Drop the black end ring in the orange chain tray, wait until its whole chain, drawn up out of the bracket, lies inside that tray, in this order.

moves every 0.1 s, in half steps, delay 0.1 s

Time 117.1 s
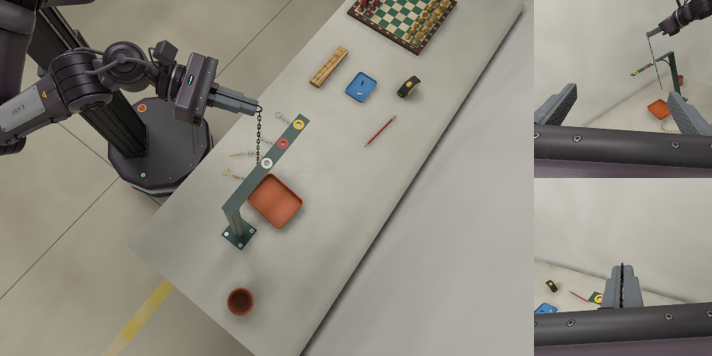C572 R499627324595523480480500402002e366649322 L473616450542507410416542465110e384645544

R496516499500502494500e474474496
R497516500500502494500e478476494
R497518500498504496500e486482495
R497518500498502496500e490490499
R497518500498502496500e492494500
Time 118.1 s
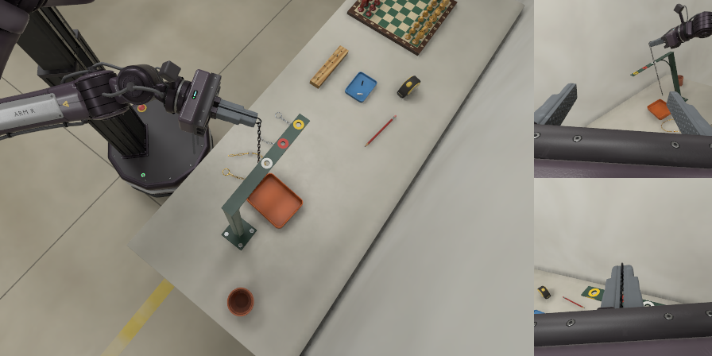C572 R499638324596515475475500403002e357641322 L473616449542507410417542465110e384645544

R494516489497506497500e511444451
R497514489496506496500e546370397
R500522506500500494500e587348390
R502540510502500494500e614382417
R500554506501502496500e638416441
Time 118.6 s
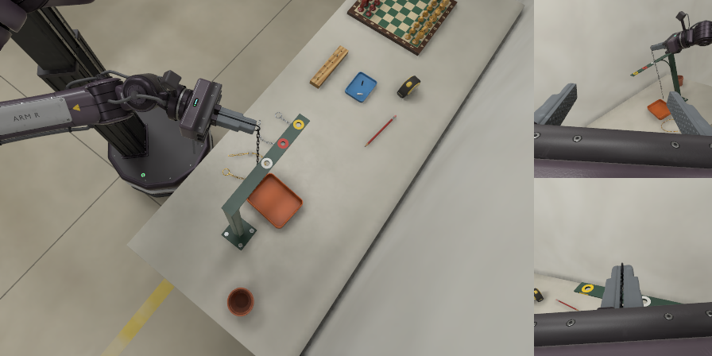C572 R498643323596511473473499404002e366619305 L473616449542507410417542465110e384645544

R499556501498504496500e652440461
R499568501
R499586501
R499572501
R501538501
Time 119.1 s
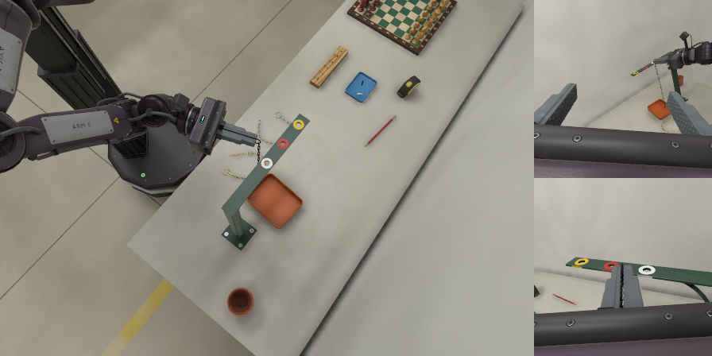C572 R498662323596509472472500404002e406605297 L473616449542507410417542465110e384645544

R500516500501500501500
R499510499
R500510500e504510504
R503512503e501518501 Le503502500
R501514501499500499500e497520503
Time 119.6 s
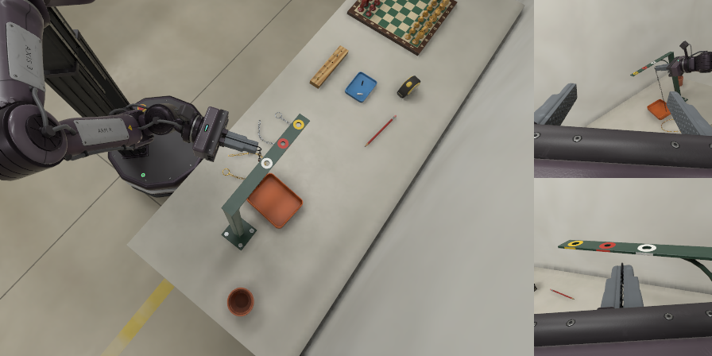C572 R499669323596509472472500404002e415608298 L473616449542507410417542465110e384645544

R501514496e497518503
R508508488e494508500
R517500483
R523498480
R526498480
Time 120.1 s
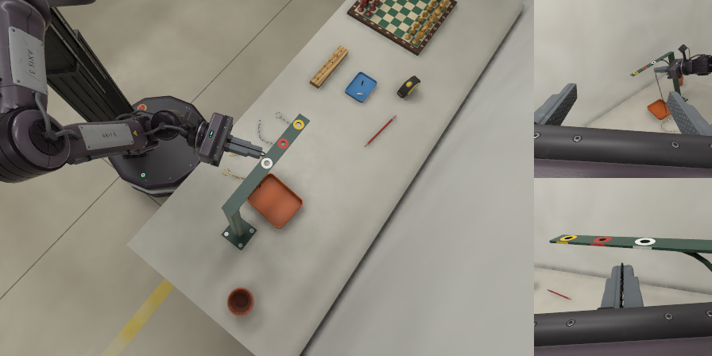C572 R502672321596508472472500404002e413611298 L473616449542507410416542465110e384645544

R527498479
R527498479
R523498480
R520498483
R518496486
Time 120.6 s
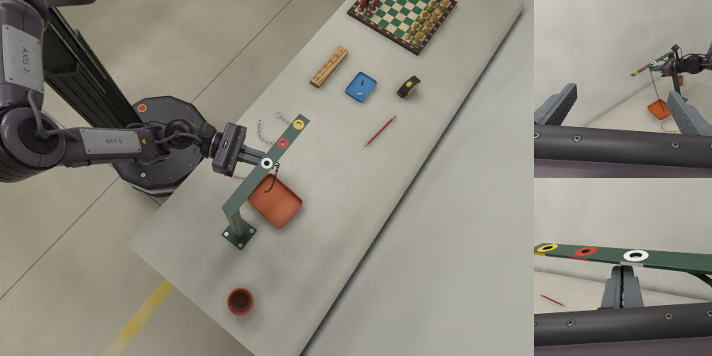C572 R510672315596508472472500404002e413609298 L473616449542507410416542465110e384645544

R511496491
R503498497
hold
hold
hold
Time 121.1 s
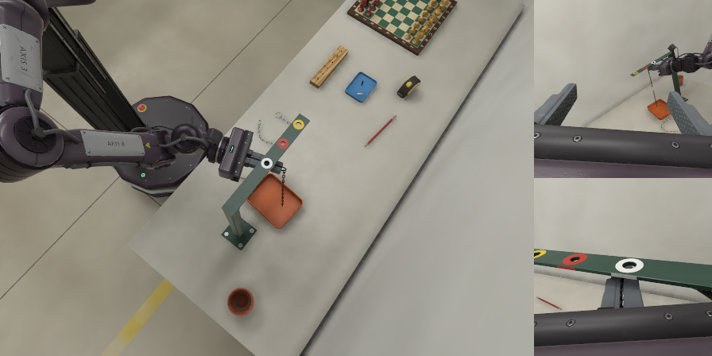C572 R513672312596509472472500404002e413609298 L473616449542507410416542465110e384645544

hold
hold
R496498502
hold
hold
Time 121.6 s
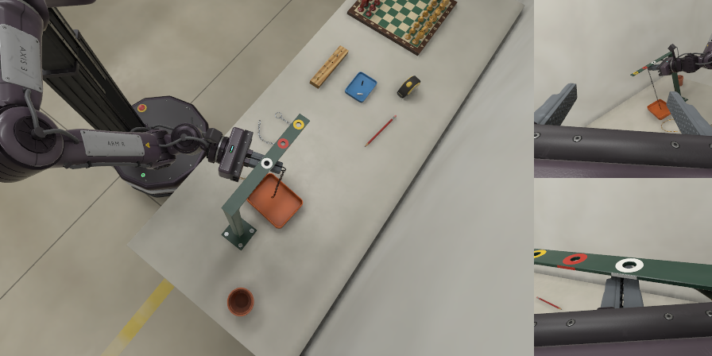C572 R513672312596509472472500404002e412609298 L473616449542507410416542465110e384645544

hold
hold
hold
hold
hold
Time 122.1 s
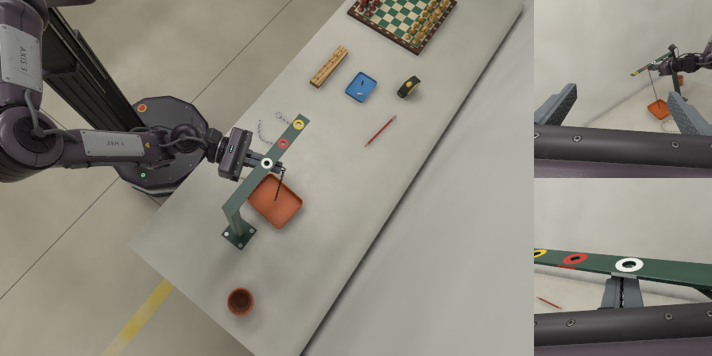C572 R513672312596509472472500404002e412609298 L473616449542507410416542465110e384645544

R497498503
hold
hold
hold
hold
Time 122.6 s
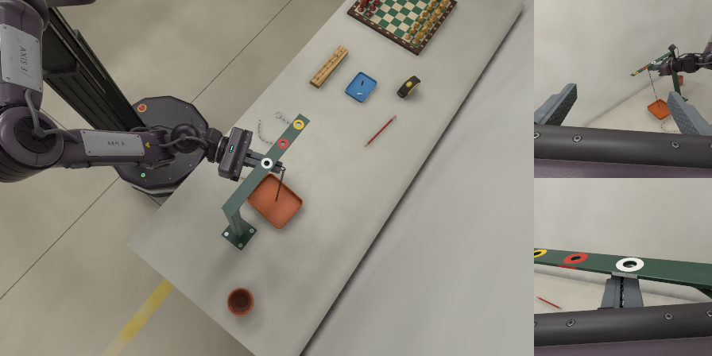C572 R513672312596509472472500404002e413609298 L473616449542507410416542465110e384645544

hold
hold
R499508501500502500500
R499522501
R497542500502502504500
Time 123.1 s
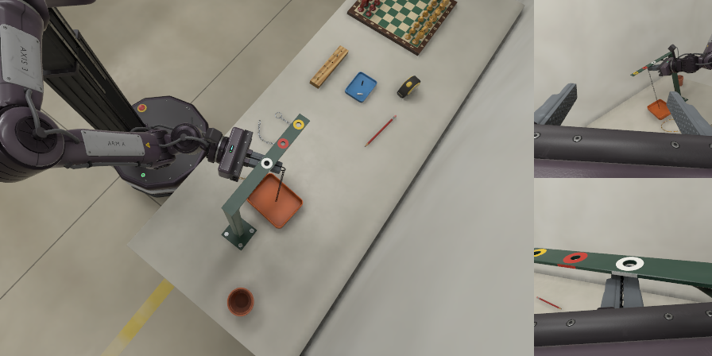C572 R513673312595509472471500404002e413609298 L473616449542507410416542465110e384645544

R497560500503500508500
R499576501504500517500
R499584501506500524500
R497588503509500526500
R496590502509500529500
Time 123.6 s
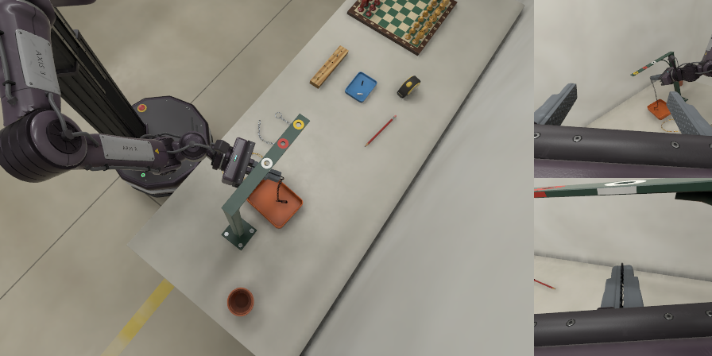C572 R513691312594521472471500404002e418615300 L473616449542507410416542465110e384645544

R496588502509500529500
R497588503509500529500
R499588501507500528500
R499588501507500528500
R496588502509500529500
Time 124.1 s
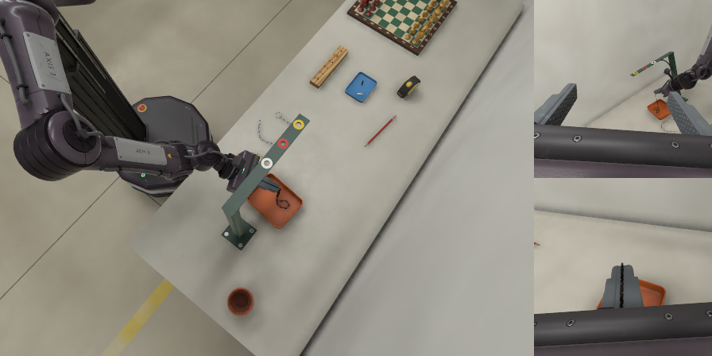C572 R513717313585547474471500404002e422619302 L473616449542507410416542465110e384645544

R496586502509500529500e531524519
R496578502507500525500
R499566501505500521531
R496546502505500515500
R496526502503500508500
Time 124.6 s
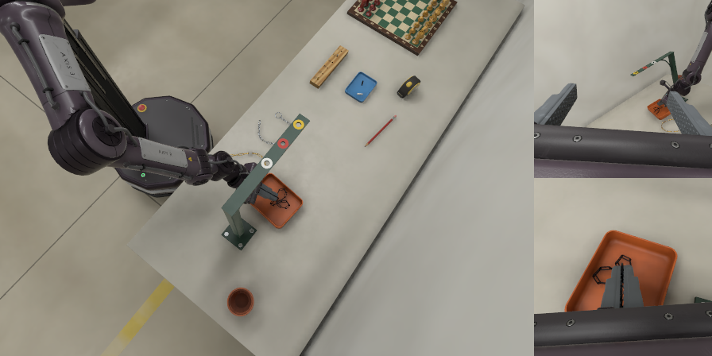C572 R513740312571567479471500404002e429626308 L473616449542507410416542465110e384645544

R497510500
hold
R499498501
hold
hold
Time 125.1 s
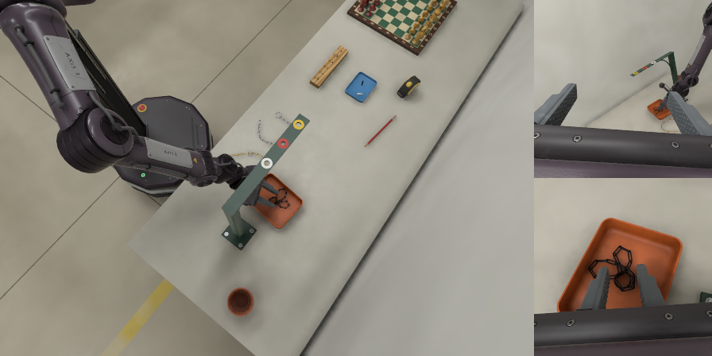C572 R513744313568570480471500404033e430628309 L473616449542507410416542465110e384645544

hold
hold
hold
R500496500
hold
hold
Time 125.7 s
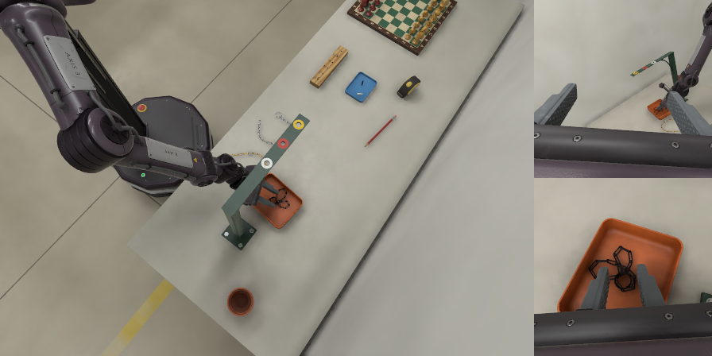C572 R513743313568570480471500404033e430628309 L473616449542507410416542465110e384645544

hold
R492484500499500501511
R483468504500500503533
R471454509
R457444512500500500540
R442438518500500500540
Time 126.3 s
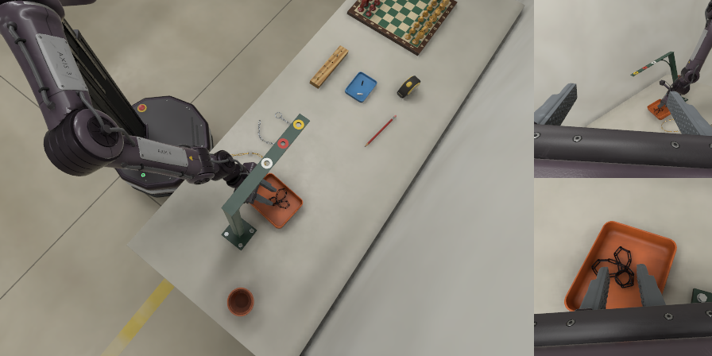C572 R510738313567571480471500404033e426623305 L473616449542507410416542465110e384645544

R436436521500500500540
R437446519499500499540
R446460516499500499537
R462476512
R481488507
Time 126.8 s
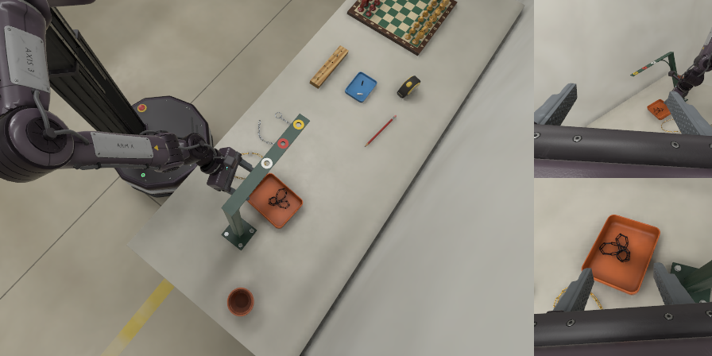C572 R494723318567571479471499404073e414611299 L473616449542507410417542465110e384645544

R492496503
hold
hold
hold
hold
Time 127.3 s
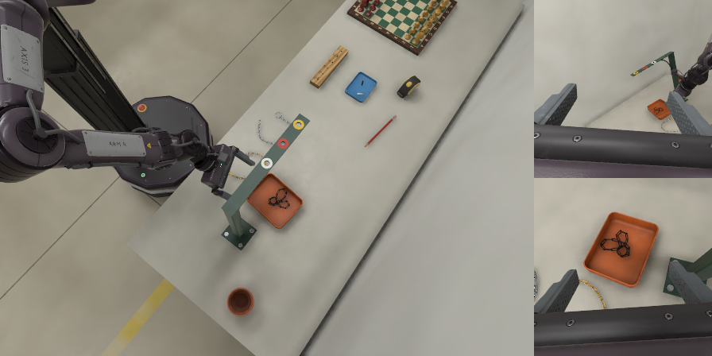C572 R492721319567571479471499404110e413609298 L473616449542507410416542465110e384645544

hold
hold
hold
hold
hold
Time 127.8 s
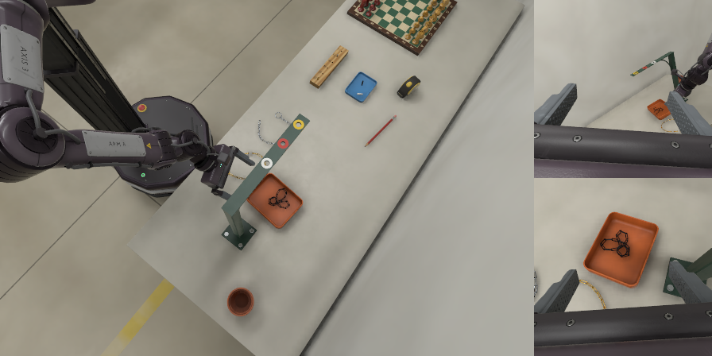C572 R492721319567571479471499404110e413609298 L473616449542507410416542465110e384645544

hold
hold
hold
hold
hold
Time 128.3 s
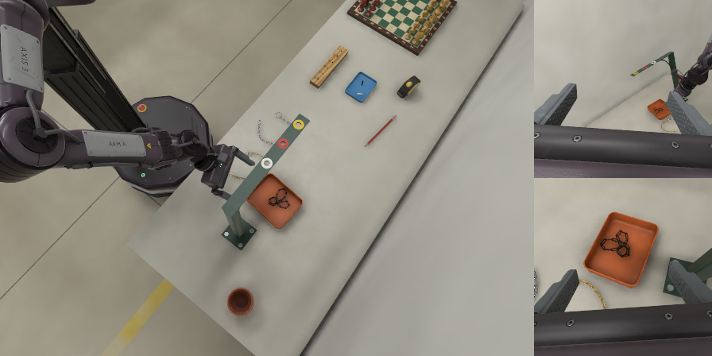C572 R492721319567571479471499404110e413609298 L473616449542507410416542465110e384645544

hold
hold
hold
hold
hold
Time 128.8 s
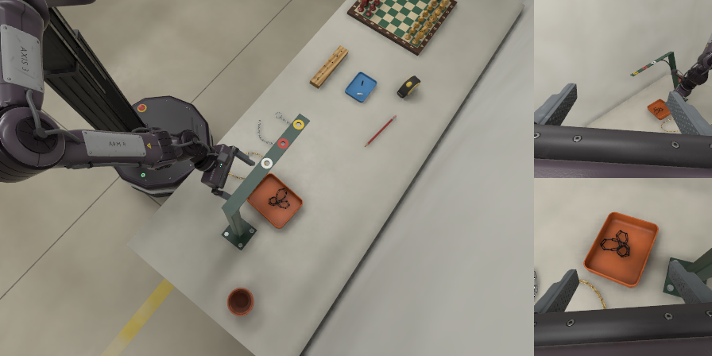C572 R492721319567571479471499404110e413609298 L473616449542507410416542465110e384645544

done
